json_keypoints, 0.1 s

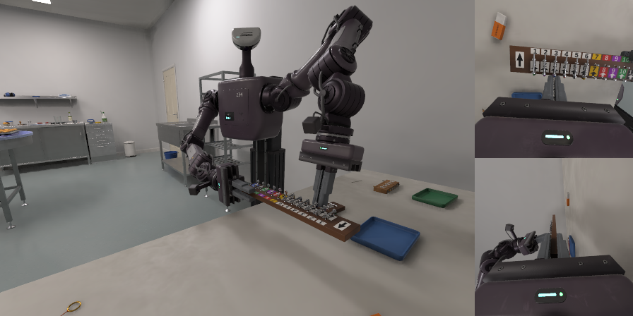R 467 382 83, 17 99 0, -5 1 -100, 12. L 432 547 104, 21 -3 -98, -17 -98 0, 2. Camera 849 722 295, -69 -69 -23, -70 71 -2
{"right": {"points": [446.7, 263.7, 82.9, 468.0, 381.8, 99.1, 466.5, 382.2, 67.6]}, "left": {"points": [406.6, 550.7, 221.2, 429.9, 535.8, 103.9, 433.7, 557.3, 104.0]}}

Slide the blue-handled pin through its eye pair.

{"right": {"points": [446.6, 263.7, 82.6, 467.5, 381.8, 93.8, 466.6, 382.1, 73.8]}, "left": {"points": [402.9, 551.5, 220.9, 426.4, 537.5, 103.6, 429.9, 557.2, 103.7]}}
